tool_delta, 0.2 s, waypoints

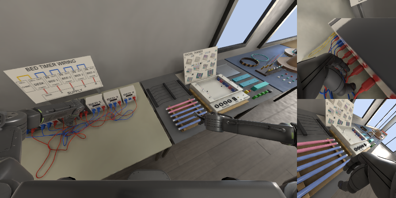R 330 570 289, -10 99 10, 71 0 71, 27, tips 12 20 104, 17 59 105, 4 59 105, -11 59 103, -23 61 92. L -539 658 341, -5 99 13, 93 0 36, 30, tips 13 -16 104, 18 -59 105, 3 -59 105, -10 -58 102, -24 -60 92. Base. Head 0 50. Camera 703, 0 77 64, 100 0 0

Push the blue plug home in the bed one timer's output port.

R500500500500500500501t500499500i500500500m500500500r500500500l500500500 L501502484500500500497t500497501i500499501m500500500r500499500l500499500 B500500500 E500500
